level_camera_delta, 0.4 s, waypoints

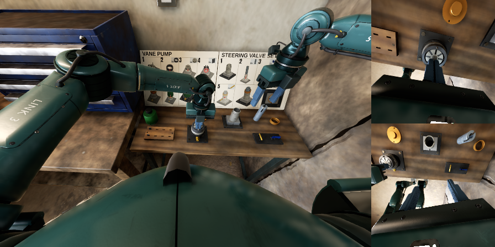R 276 286 337, -1 100 -1, 97 1 26, 70. L 59 444 349, 0 100 0, 100 0 -5, 2. Base. Head -3 51. Camera 530, 0 77 63, 100 0 0

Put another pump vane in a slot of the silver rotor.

R499500500 L500501500499499500515 B499500500
